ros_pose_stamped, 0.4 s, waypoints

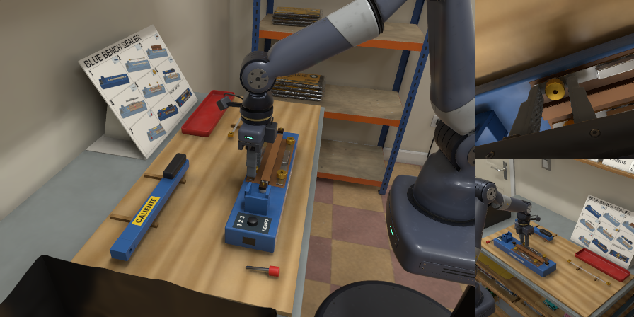R 506 87 947, -1 0 -100, -4 -100 0, 31. Base. Camera 381 759 1408, 20 -82 -54, -97 -25 2
pose: {position: {x: 0.5055, y: 0.0869, z: 0.9469}, orientation: {x: 1.000, y: -0.020, z: -0.003, w: 0.000}}
gripper: {position: 0.0314}
base: {forward: 0.0000, left: 0.0000, turn_left: 0.000}

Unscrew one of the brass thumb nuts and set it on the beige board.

pose: {position: {x: 0.5063, y: 0.0864, z: 0.9504}, orientation: {x: 0.983, y: -0.181, z: -0.003, w: 0.000}}
base: {forward: 0.0000, left: -0.0001, turn_left: 0.000}
